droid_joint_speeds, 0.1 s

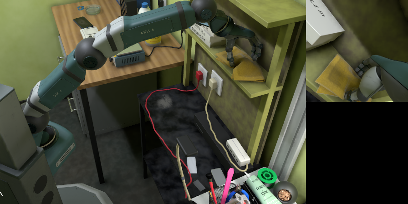R joints 61 38 37 57 -16, 418 -627 1091, -4 -26 -97, 66 -73 17, 60, tips 15 8 124, 21 86 125, 4 80 125. Torso joints 424. Camera -496 -725 1672, 68 32 -66, 41 -91 -2

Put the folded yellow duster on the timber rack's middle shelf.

[0.00, 0.05, -0.12, 0.14, 0.01, 0.29, 0.000, 0.000, 0.000, 0.000, 0.000, 0.000, 0.000, 0.000, 0.000, 0.000]
